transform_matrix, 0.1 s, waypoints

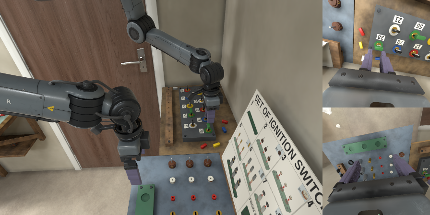R 90 -236 185, 0 0 -100, 0 100 0, 94. L 348 70 84, 1 0 -100, -5 100 0, 24. Base. Camera 211 -603 652, -8 80 -59, 99 2 -10
right matrix: -1.000 0.000 0.000 0.090 0.000 1.000 0.001 -0.236 0.000 0.001 -1.000 0.185; gripper: 0.094
left matrix: -0.999 -0.045 0.009 0.348 -0.046 0.999 -0.002 0.070 -0.008 -0.003 -1.000 0.084; gripper: 0.024
base: 0.000 0.000 0.000

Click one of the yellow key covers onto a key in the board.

right matrix: -1.000 0.000 0.000 0.090 0.000 1.000 0.000 -0.236 0.000 0.000 -1.000 0.185
left matrix: -0.950 -0.313 0.001 0.367 -0.313 0.950 0.000 0.013 -0.001 -0.001 -1.000 0.097; gripper: 0.023
base: 0.001 0.000 0.000
